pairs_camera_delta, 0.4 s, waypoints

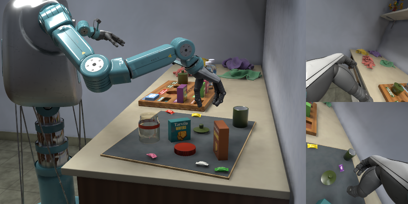R 191 2 1212, 2 96 28, 95 -10 29, 45, tips 15 17 124, 24 77 125, 6 77 125. L -192 -332 2003, 81 58 -1, -22 28 -94, 96, tips 15 12 123, 21 -106 124, 4 -106 125. Base. Camera 484, -2 -96 -28

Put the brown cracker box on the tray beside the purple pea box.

R: position x=+19 y=+40 z=-147 rotation rx=+0.4 ry=+14.5 rz=+4.1 grip=+1 thumb thumb_x=+0 thumb_y=+0 thumb_z=+0 index index_x=+0 index_y=+0 index_z=+0 middle middle_x=+0 middle_y=+0 middle_z=+0 | L: position x=+0 y=+0 z=+0 | base forward=+0 left=+0 turn_left=+0.0
